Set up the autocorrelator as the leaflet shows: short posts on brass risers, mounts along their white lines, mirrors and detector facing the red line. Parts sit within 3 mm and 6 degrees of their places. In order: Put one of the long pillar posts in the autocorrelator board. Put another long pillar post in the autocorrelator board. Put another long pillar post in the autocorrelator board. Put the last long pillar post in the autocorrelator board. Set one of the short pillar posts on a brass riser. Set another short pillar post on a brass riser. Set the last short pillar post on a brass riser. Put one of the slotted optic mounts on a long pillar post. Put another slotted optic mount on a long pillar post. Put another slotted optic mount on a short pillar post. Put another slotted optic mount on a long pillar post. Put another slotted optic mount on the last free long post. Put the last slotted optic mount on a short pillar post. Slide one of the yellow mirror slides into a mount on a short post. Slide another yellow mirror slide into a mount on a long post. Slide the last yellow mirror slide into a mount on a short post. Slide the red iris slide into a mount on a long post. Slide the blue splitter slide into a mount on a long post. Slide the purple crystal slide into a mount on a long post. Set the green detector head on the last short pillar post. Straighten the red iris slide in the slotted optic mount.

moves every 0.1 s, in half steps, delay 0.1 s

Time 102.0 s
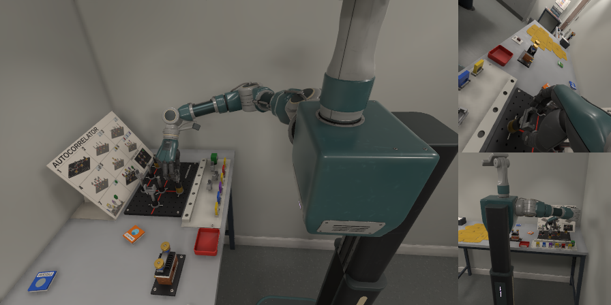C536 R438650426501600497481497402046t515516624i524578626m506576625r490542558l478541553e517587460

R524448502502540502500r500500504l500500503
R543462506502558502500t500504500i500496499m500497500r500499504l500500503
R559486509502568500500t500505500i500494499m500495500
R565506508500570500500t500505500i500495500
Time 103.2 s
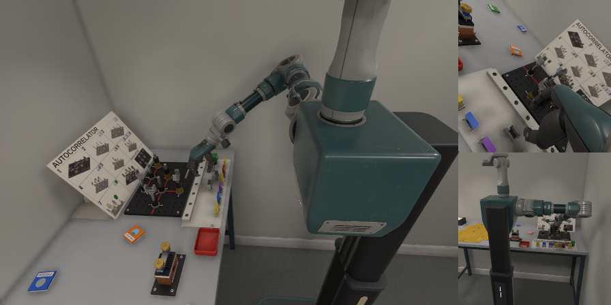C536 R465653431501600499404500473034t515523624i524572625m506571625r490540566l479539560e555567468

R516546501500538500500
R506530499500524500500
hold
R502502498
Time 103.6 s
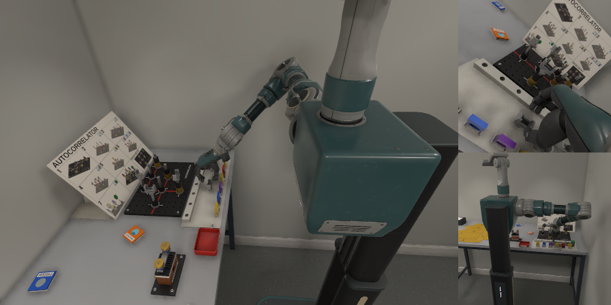C536 R470663431501600500400501504034t515523624i524572625m506571625r490540566l479539560e553569468

hold
hold
R502512498
R502526498
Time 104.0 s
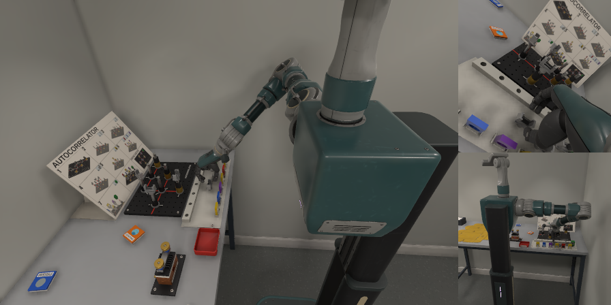C536 R470664431501600500400501505034t515523624i524572625m506571625r490540566l479539560e553570468

R502534498
R502530498t500502500i500498500m500497500
R502524498t500505500i500495500m500495500
R502518498m500495500
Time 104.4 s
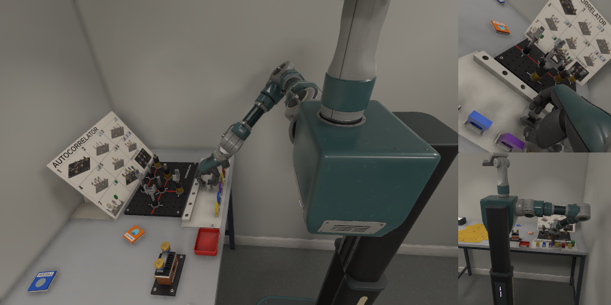C536 R470670431501600500400501505033t515523624i524571625m506570625r490540566l479539560e550573468

R502510498t500504500i500495500m500495500
Rt500504500i500495500m500495500
Rt500504500i500495500m500495500
Rt500501500i500495500m500495500
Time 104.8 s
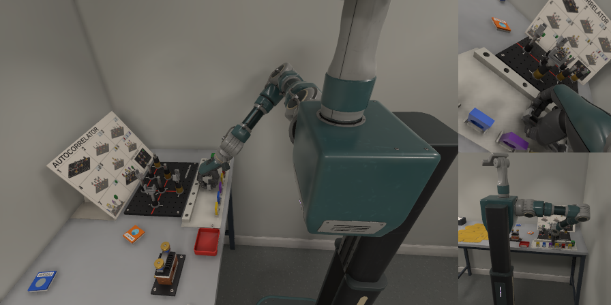C536 R470673431501600500400501505020t515529625i524564625m506563625r490540566l479539560e549574468

Rt500503499i500499499m500499499
Rt500508498i499498499m500498499r500500498l500500498
Rt501513497i499497499m500497498r500500497
R500496498500502500500t501512497i499496499m499495498r500500497l500500497
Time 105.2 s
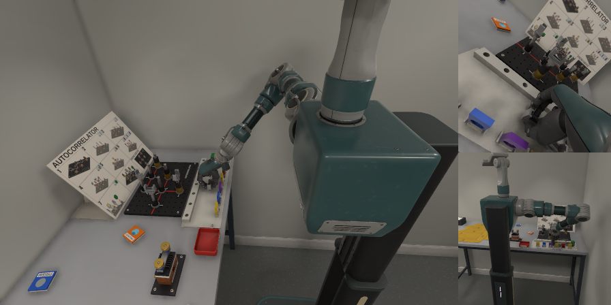C536 R470673431501600500400501505019t515529624i524563625m507563625r490540565l479539559e549574468

R498474498500506500500i499494499m499494498r500500497
R492448497500512502500t501511497i499493498r500500497l501500498
R476426496500520502500r500500497l501501498
R457416494500526500500r500500497l501501498
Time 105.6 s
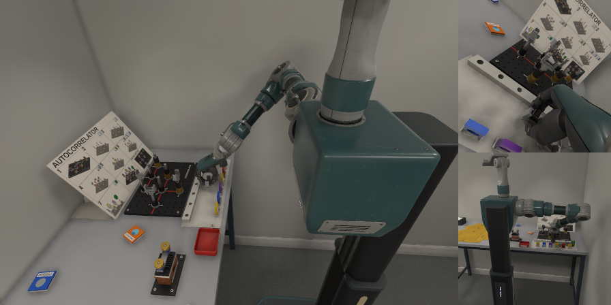C536 R469666431500600500401500511018t515530624i523563626m506562625r490540561l479539556e550572468

R437412492500530500500l500500498
R425414491500532500500r500501497l500500498
R417420490500532500500e433520496
R411426490500532500500l500501498
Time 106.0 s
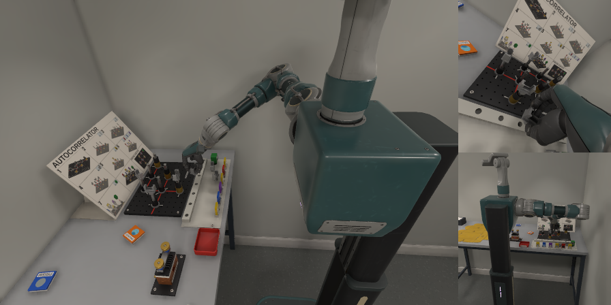C536 R457650430500600500405500530017t515530624i523563625m506562625r490540559l479540553e545574468

R405436491502534500500
R403450489502538500500r499501499
R398472487502540500500
R401498489500542500500
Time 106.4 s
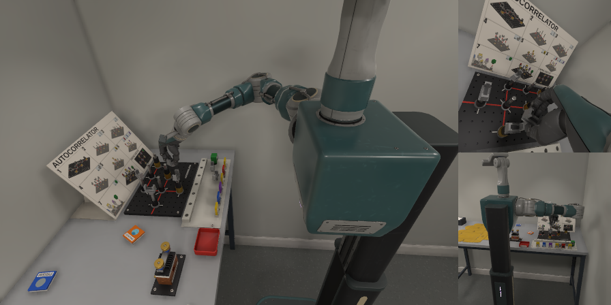C536 R434636429501600500417501556017t515530624i523563625m506562625r490542557l479541551e525579464

R423532491500538500500r500501499l500501499e412526456
R453558494502530502500
R480562498502518502500
R496552498500510502500
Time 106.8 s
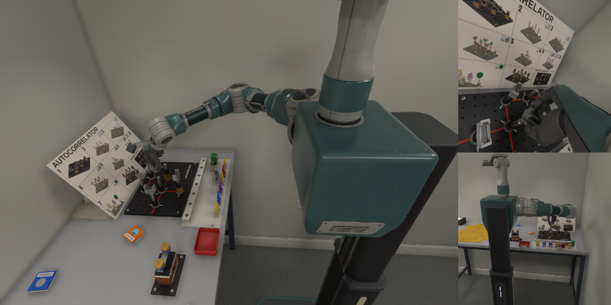C536 R419644427501600500433501574017t515530624i523563625m506562625r490542556l478542551e506585456

R502530500
hold
hold
hold
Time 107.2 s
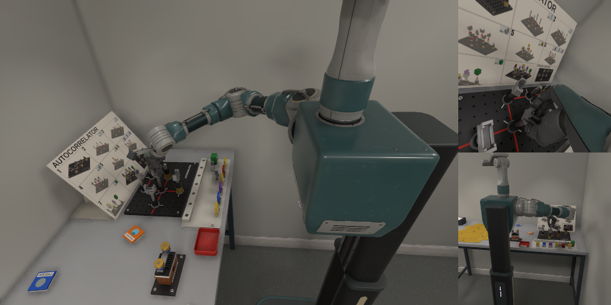C536 R419650428500600500435500576017t515530624i523563625m506562625r490542556l478542551e505588454

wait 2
R502500498502498500500
R500502498504496500500
R500506498
R502508498
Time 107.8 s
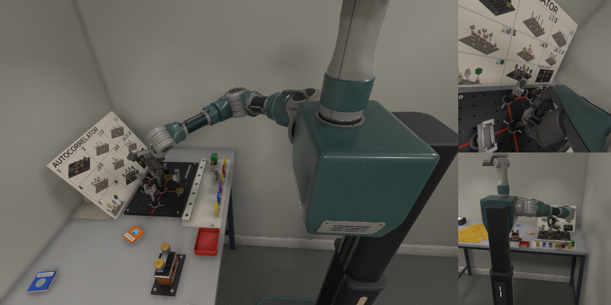C536 R419650428501600501434499575017t515530624i523563625m506562625r490542556l478542551e505589454

R502508498
R502506498
R502506498
R502508498t500511497i500495499r500501500
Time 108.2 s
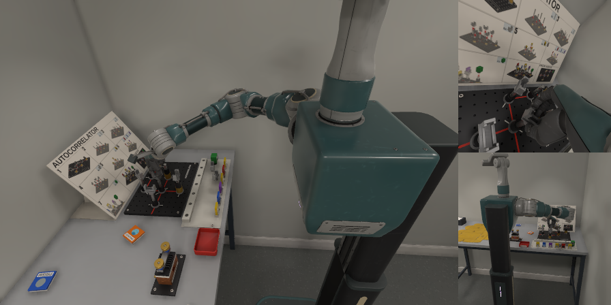C536 R419652428501600501434499575017t515530624i523563625m506562625r490542556l478542551e505589453

R502508498
R502506498
hold
R502500498
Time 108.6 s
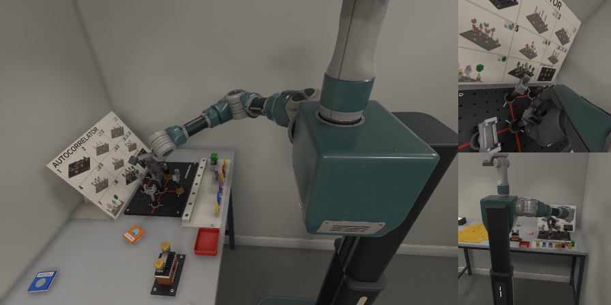C536 R419654428501600502434499575018t515530624i524563626m506562626r490543556l478542551e505590453

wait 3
Rt501508498i499496499m500495498
Rt500503499i500499499m500498499
Rt500499500i500501500m500501500
R504500498t500499500i500502500m500502500
Rt500499500i500502500m500502500
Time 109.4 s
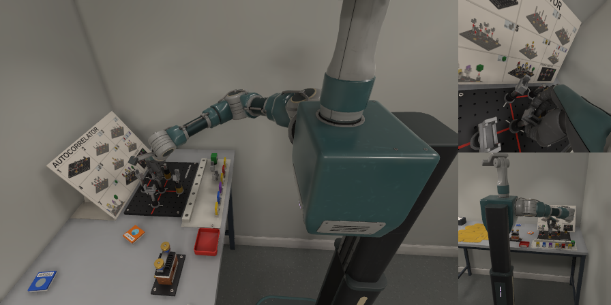C536 R419654428501600501434499575020t514528624i524564626m506563626r490543556l478542551e505590453

R502496498t500498500i500503500m500502500
R500474498500494500500t500496500i500504500m500504500
R502450500500484500500t500498500i500503500m500503500r500499502l500499501
R516438504500466500500t501493500i500507500m500507500r500497504l501498505
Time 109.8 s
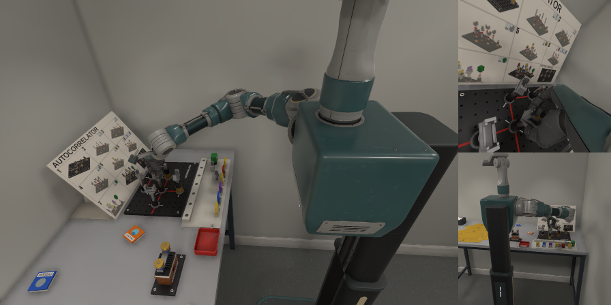C536 R419651428501600501431500573027t514526624i524568626m506567626r490543556l478542551e505590453

R533440507500446500500t501489500i500511500m500511500r500499505l500499504
R549456513500436500500t500489500i500511500m500511500r500499503l501498504
R560472518498434500500t500493500r500500502l500499504
R568488520498434500500r500500502l501499504
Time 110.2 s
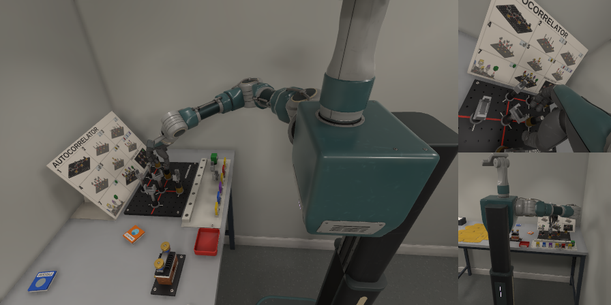C536 R424641429501600502412500547046t515516624i524578626m506577626r490541561l478540555e517583461

R572498521500434500500r500500502
R576510523500434500500r500500502
R579516525498434498500r500500502l500500501
R576522523498438498500r500500502
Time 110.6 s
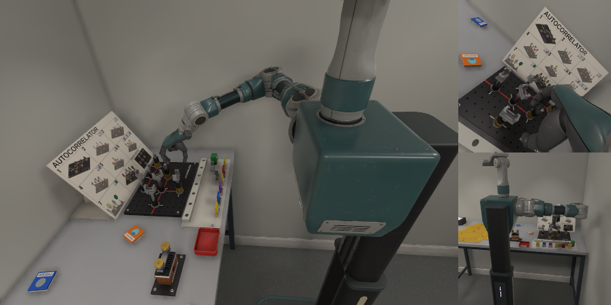C536 R439640434500600501400500501052t515513624i524580626m506580626r490541563l479539559e538575467

R570524524500442500500
R568528522500442500500r500499501
R568532522500442500500r500499501
R568536520500440500500
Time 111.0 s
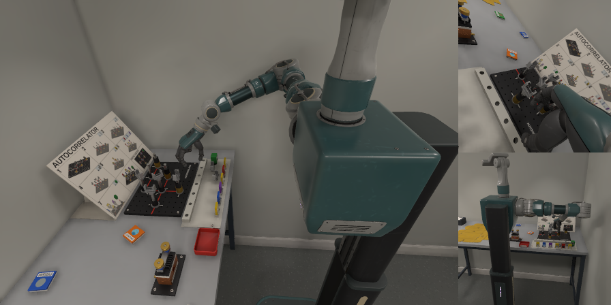C536 R454645440500600500409501459052t515513624i524580626m506580626r490541565l479539560e551570468

R568540520500436500500
R566544518500434500500
R560546515500434500500
R547546512500438500500
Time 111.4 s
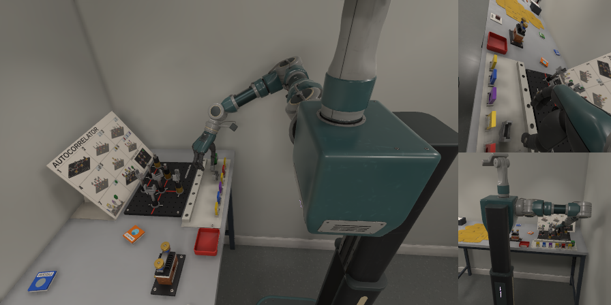C536 R470655445500600500440500420052t515513624i524580626m506580626r490540566l479539560e554568468

R531544507500444500500
R518534502500458498500
R508516499502478500500
hold
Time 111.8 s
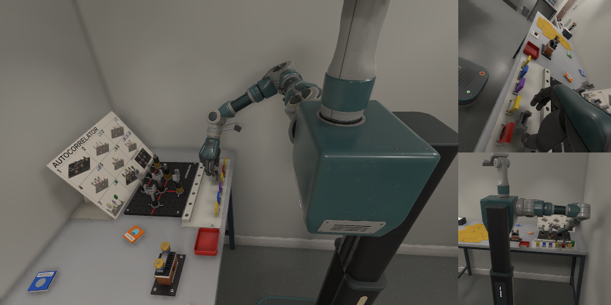C536 R475663447500600499471500404052t515513624i524580626m506580626r490540566l479539560e548572468

hold
R502498498500500500500
hold
hold
